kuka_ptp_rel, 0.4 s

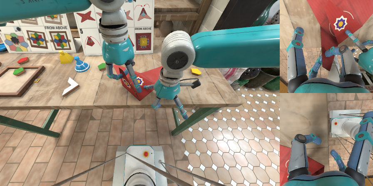R joints 48 25 -78 95 54 -83 -54, 335 -94 828, -5 -5 -100, -68 73 0, 36, tips 0 -25 111, 96 0 109, 0 25 111, -100 0 105. L joints 55 23 -66 97 -121 94 32, 380 57 930, 0 1 -100, 69 -73 -1, 0, tips 0 5 110, 75 0 122, 0 -6 110, -81 0 120. Torso joints 577. Base. Head 0 55. Camera 148 0 1160, 57 0 -82, 0 -100 0

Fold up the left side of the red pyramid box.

R: PTP_REL {A1 -0.61, A2 -0.27, A3 -0.55, A4 -1.23, A5 -0.58, A6 1.10, A7 -0.54}
R: GRIP(36.3)
R: SET_ring({ring_x 1.8, ring_y 0.0, ring_z 1.5})
L: PTP_REL {A1 0.02, A2 -0.01, A3 0.02, A4 -0.16, A5 0.05, A6 -0.06, A7 -0.14}
